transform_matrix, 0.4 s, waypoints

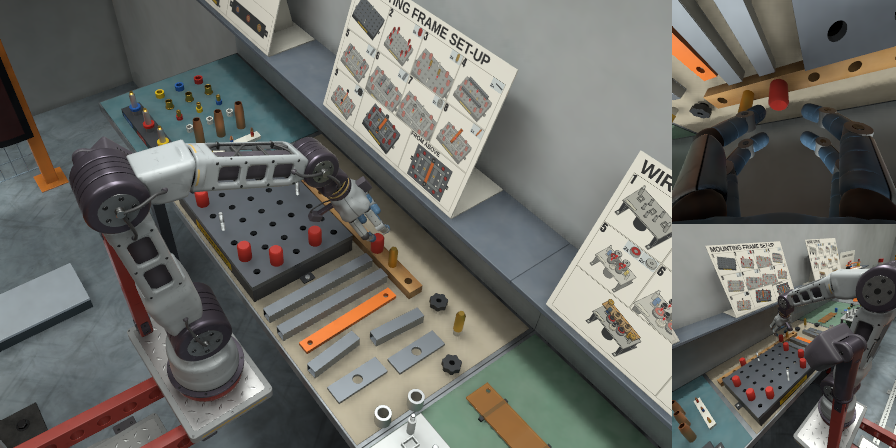R 732 -74 105, 50 -16 -85, 30 95 0, 38, tips 18 -27 147, 18 27 146, -18 27 147, -18 -27 146. Base. Camera 86 -825 1161, 40 55 -73, 81 -59 0
matrix: -0.812 0.299 0.502 0.732 0.256 0.954 -0.155 -0.074 -0.525 0.002 -0.851 0.105; gripper: 0.038; thumb: 0.018 -0.027 0.147; index: 0.018 0.027 0.146; middle: -0.018 0.027 0.147; ring: -0.018 -0.027 0.146
base: 0.000 0.000 0.000

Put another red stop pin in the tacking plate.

matrix: -0.817 0.261 0.515 0.751 0.221 0.965 -0.140 -0.087 -0.533 -0.001 -0.846 0.098; gripper: 0.039; thumb: 0.018 -0.027 0.146; middle: -0.018 0.028 0.147
